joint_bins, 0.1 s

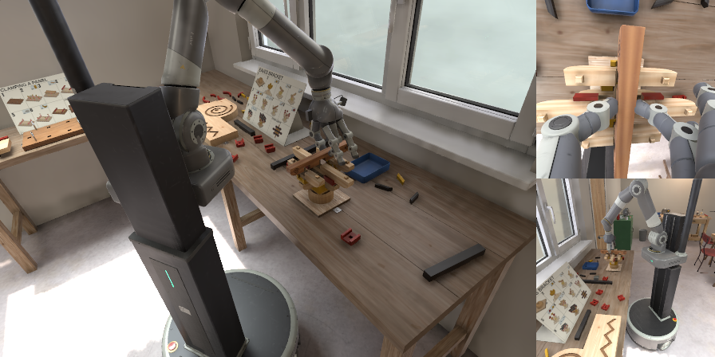R joints -2 24 -51 122 3 49 49, 357 -329 199, -9 -12 -99, -49 -86 15, 18, tips 0 -21 175, 30 98 176, 0 20 177, -30 101 174. Torso joints 794. Base. Camera -518 -621 754, 69 43 -58, 45 -89 -11

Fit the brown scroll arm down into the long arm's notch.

129 129 129 129 130 126 128 5 128 128 128 128 128 128 128 128 128 128 128 128 128 128 128 128
